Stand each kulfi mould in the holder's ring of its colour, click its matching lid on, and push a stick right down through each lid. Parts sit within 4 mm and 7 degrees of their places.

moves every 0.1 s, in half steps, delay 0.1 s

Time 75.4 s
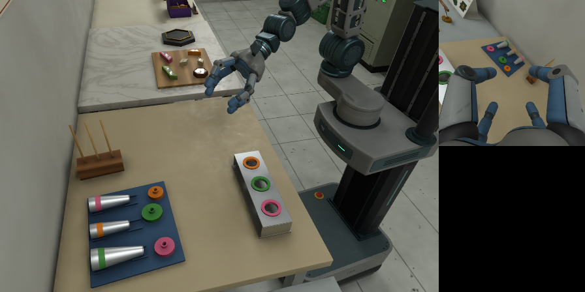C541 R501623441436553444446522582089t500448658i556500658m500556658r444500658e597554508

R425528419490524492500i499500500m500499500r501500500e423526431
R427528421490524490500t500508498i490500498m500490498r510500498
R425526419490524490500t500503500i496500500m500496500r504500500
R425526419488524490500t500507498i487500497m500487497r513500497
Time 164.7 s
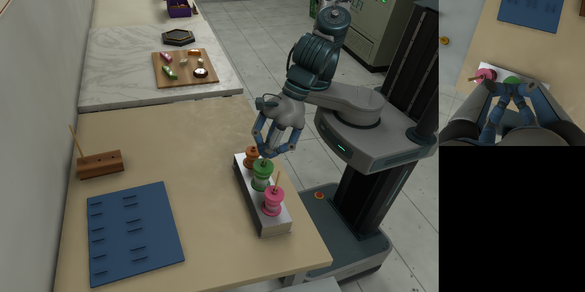C541 R532638402469593481519526595000t500492655i507500656m500511655r489500655e578555477

R500530500
R500516502
hold
hold
R500510502
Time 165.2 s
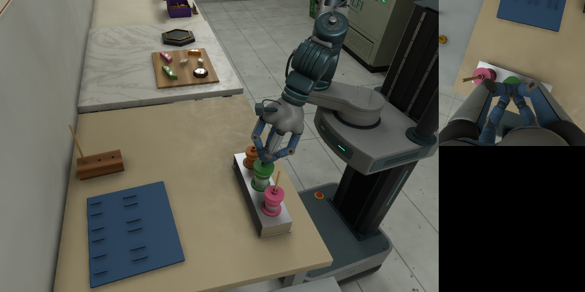C541 R532641402469593480519526595000t500492655i507500656m500511655r489500655e578555476

R500504502t500513492i477500484m500480487r523500486
R498502500t500505497i492500495m500493496r508500496
R498502500t500499500i501500500m500501500r499500500
R500500500t500497500i503500500m500503500r497500500
R500498500t500495500i505500500m500505500r495500500
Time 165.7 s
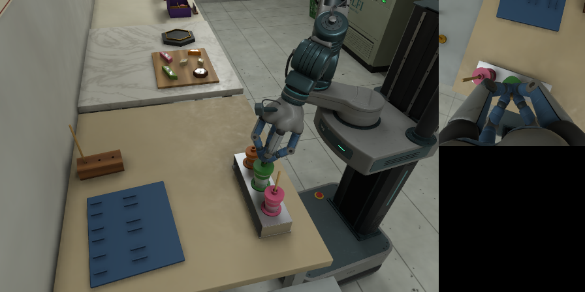C541 R532641402470593481519526595002t500491655i508500656m500512655r488500656e578555476

R500496500t500488501i514500500m500511501r489500500
R500492500t500488502i513500501m500511502r489500501
R500478500i509500501m500506501r495500501
R502462502t500497501i504500501m500502501r499500501
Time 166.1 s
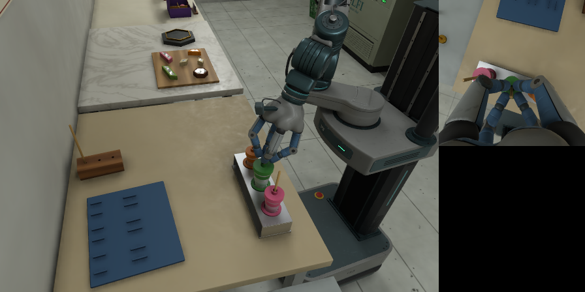C541 R532640402470593481519525595021t500481656i519500656m500521656r478500656e578555477

R510444514500502502500
R512434530498502504500t500499500r500500501
R479440538496506510500i501500500
R435458543494510514500
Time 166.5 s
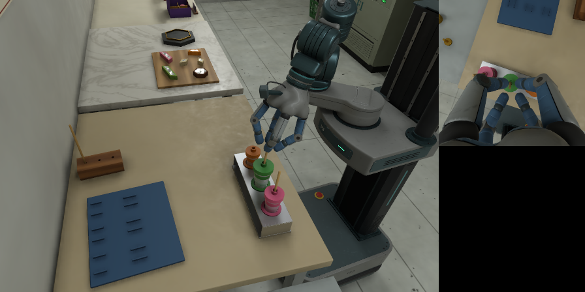C541 R533629405468593480519527595027t500477657i522500657m500523657r477500657e580553482

R409476539494512516500m500501500
R401488538494512516500
R398498532494510516500
R396504528494510516500
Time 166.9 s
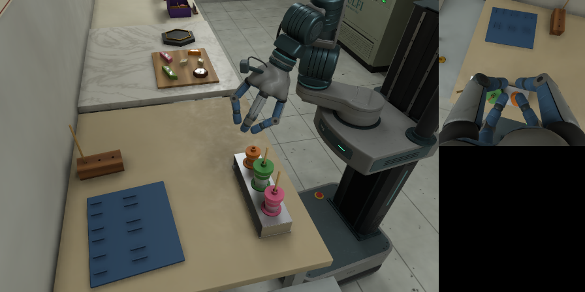C541 R516622414457588479523533592028t500477657i523500657m500523657r477500658e580553487

R394510524494510516500
R394512522494508514500
R394514520494508514500
R394516518494508514500
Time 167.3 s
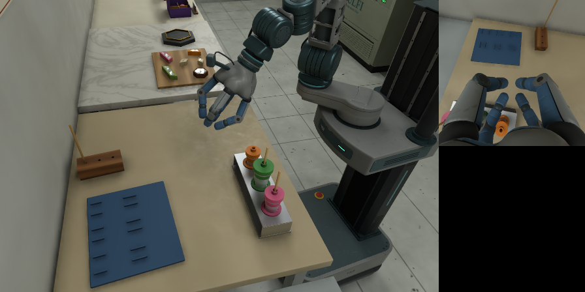C541 R494624419447582479526539589028t500477657i523500657m500524657r477500658e575554483

R396518516494508512500
R394518514496508512500
R394518512496506512500
R394518512494506512500e440532479
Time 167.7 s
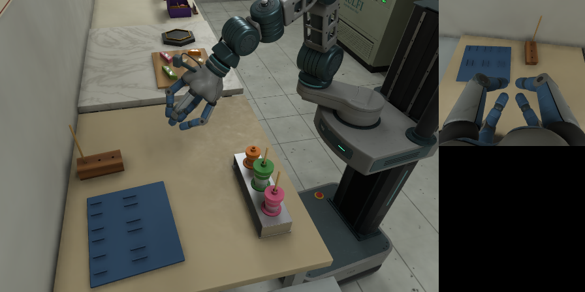C541 R471627422439577480527544586028t500477657i523500657m500524657r477500658e565558477

R394516510494506512500e438538481
R394516510496506512500e436540477
R392514506496506510500e434542475
R392514504494506510500
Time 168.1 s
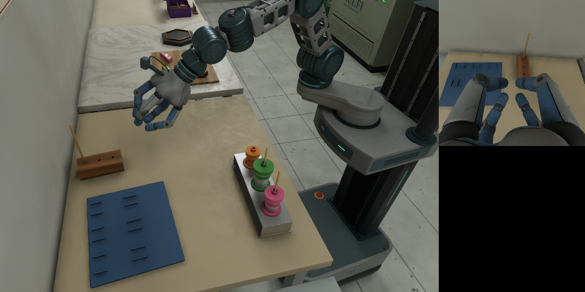C541 R448630425433572481528548583028t500477657i523500657m500524657r477500658e552565472

R392512504494506510500
R394510504496506510500
R400508502496504510500
R410508501496504510500
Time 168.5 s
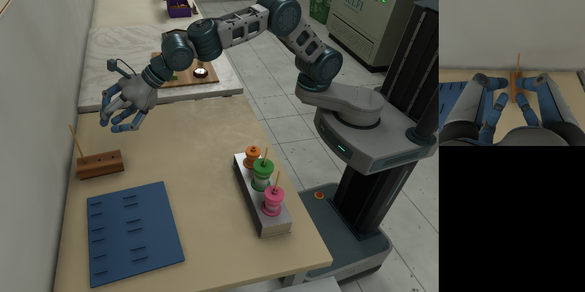C541 R426632426428567482529552580028t500477657i523500657m500524657r477500658e537575466

R432506501
R454504497498502506500
R476500496
hold
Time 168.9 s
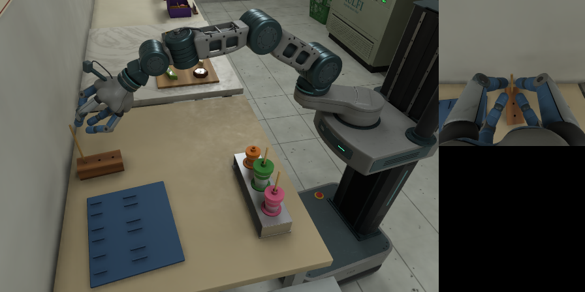C541 R410633427425563483528555579028t500477657i523500657m500524657r477500658e527585462

R500500500
hold
R500502498
R492506496
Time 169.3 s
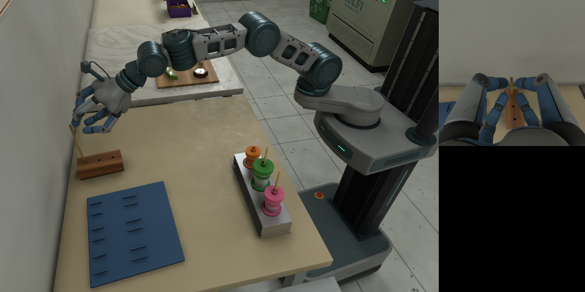C541 R409633427424563483528555579028t500477657i523500657m500524657r477500658e526586462

R482514494
R476520494
R474520494
R478516494
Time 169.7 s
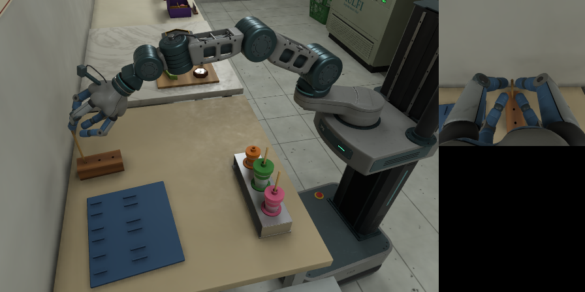C541 R406636426424563483528555579028t500477657i523500657m500524657r477500658e524589460

R482514494500500500500t500505500i496500500m500496500r506500499
R488508498
R492502500i496500500m500496500r506500500
Rt500505500i496500500m500495500r505500500
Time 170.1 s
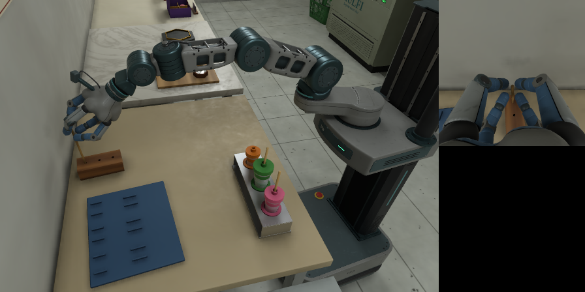C541 R402639425424563483528555579023t500480657i521500657m500522657r480500657e520595457

Rt500505500i496500500r504500500
R500500500t500505500i496500500m500495500r505500500
Rt500505500i496500500m500495500r505500500
Rt500505500i496500500m500495500r505500500
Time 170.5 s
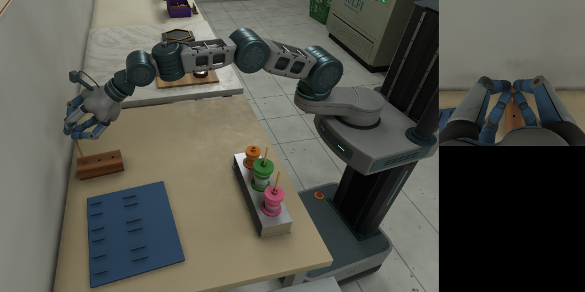C541 R402639425424563483528555579012t500486657i516500657m500517657r486500657e520595457

Rt500505500i495500500m500498500r503500500
Rt500502498i496500498m500496498r504500498
Rt500503498i495500497m500495497r505500497
R500498500i496500497
R506482502502500496500
